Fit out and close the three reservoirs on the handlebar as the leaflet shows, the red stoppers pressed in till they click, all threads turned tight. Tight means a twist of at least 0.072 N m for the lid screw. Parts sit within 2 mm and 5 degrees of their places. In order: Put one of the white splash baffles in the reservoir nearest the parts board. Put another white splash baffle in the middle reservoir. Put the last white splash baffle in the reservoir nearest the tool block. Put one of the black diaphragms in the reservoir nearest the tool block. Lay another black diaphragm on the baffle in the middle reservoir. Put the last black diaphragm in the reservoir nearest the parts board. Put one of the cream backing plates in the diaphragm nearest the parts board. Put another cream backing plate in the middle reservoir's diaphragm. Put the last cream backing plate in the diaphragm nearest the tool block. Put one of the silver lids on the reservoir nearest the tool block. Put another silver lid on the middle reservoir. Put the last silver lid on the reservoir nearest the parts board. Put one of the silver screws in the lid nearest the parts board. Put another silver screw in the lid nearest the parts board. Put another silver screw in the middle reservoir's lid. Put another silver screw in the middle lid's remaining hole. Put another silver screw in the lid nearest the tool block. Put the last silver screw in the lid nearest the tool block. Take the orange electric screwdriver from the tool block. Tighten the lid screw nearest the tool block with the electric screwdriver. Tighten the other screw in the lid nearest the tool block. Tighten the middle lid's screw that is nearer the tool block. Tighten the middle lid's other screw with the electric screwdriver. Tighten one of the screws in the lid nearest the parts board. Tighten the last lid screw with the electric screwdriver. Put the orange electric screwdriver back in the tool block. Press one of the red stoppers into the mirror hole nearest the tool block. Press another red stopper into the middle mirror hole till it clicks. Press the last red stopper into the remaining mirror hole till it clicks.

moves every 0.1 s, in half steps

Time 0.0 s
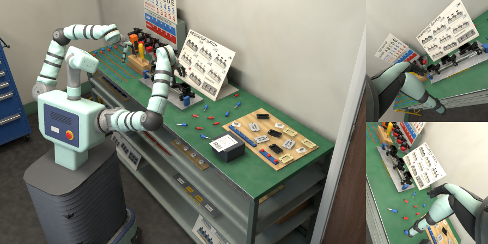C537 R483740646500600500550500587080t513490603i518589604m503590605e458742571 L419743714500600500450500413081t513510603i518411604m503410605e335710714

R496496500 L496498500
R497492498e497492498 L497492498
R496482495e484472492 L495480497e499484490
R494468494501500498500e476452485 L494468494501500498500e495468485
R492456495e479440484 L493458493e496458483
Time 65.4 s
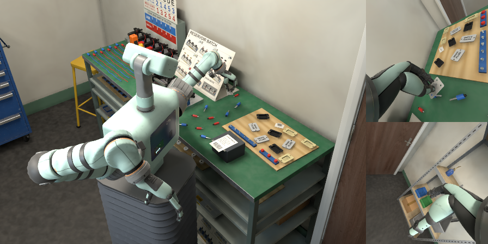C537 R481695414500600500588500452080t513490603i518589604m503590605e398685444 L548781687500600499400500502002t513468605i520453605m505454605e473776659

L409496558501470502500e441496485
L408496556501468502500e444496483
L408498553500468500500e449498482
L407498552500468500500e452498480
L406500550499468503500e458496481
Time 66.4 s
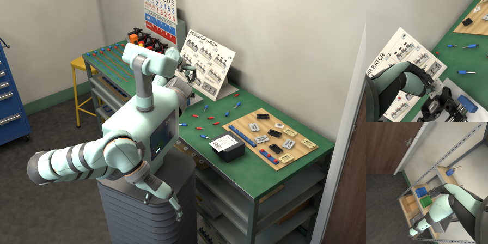C537 R480695414500600500588500452080t513490603i518589604m503590605e398685444 L498783715501600499415500447002t513468605i520453605m505454605e450775649

L465514517501486502500
L486508507
hold
hold
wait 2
L504498499
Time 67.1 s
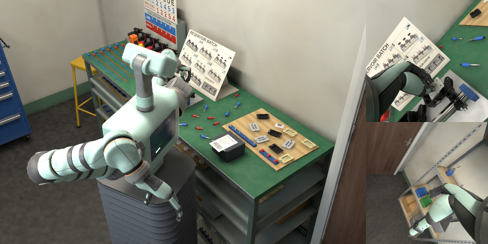C537 R481695414500600500588500452080t513490603i518589604m503590605e398685444 L493785717500600499419500442002t513468605i520453605m505454605e449775647

L506498498
hold
hold
hold
B497502500
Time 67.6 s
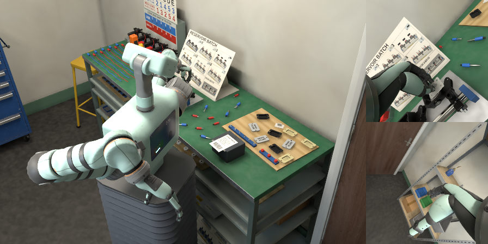C537 R481695414500600500588500452080t513490603i518589604m503590605e398685444 L493785717500600499419500442002t513468605i520453605m505454605e449775647

B488507500
B475513500
B463519500
B455524500
B451527500
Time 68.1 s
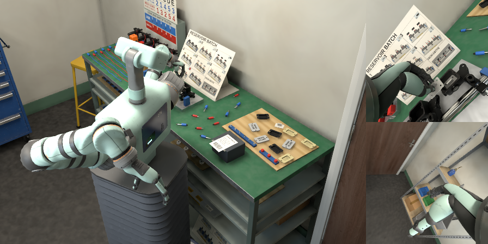C537 R469695431500600500588500452080t513490603i518589604m503590605e388684459 L482785734500600499419500442002t513468605i520453605m505454605e440775662

B451527500
L505496497 B454524500
B462520500
B474514500
B487507500
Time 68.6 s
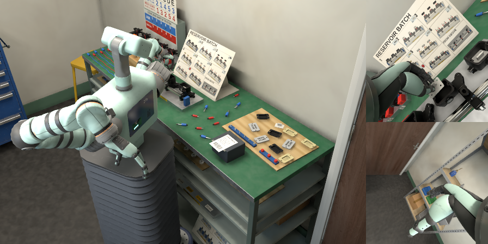C537 R456694452501600500588499452080t513490603i518589604m503590605e375685479 L469785754501600499419500442002t513468605i520453605m505454605e426775683

hold
hold
hold
hold
hold
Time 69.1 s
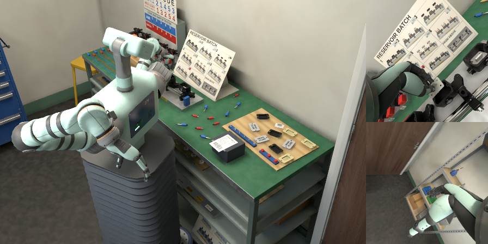C537 R457696449500600501588500453080t513490603i518589604m503590605e374685480 L470784753500600500419500442002t513468605i520453605m505454605e425775684

hold
hold
hold
hold
L501494497
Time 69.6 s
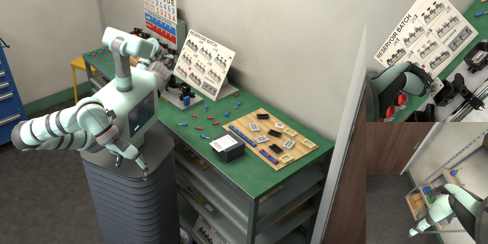C537 R457695450500600500588500452080t513490603i518589604m503590605e374685480 L469785753500600499419500442002t513468605i520453605m505454605e425775684

L497494499501498502500
hold
hold
L500498500
hold
hold
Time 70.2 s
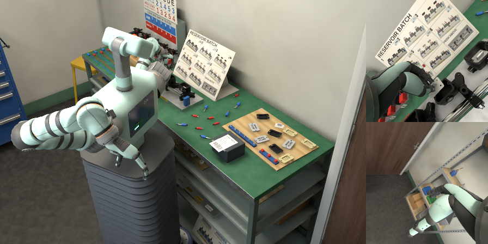C537 R457695450500600500588500452080t513490603i518589604m503590605e374685480 L469784754500600500419500441002t513468605i520453605m505454605e425775684

hold
hold
hold
hold
L501498502
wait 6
L502512496
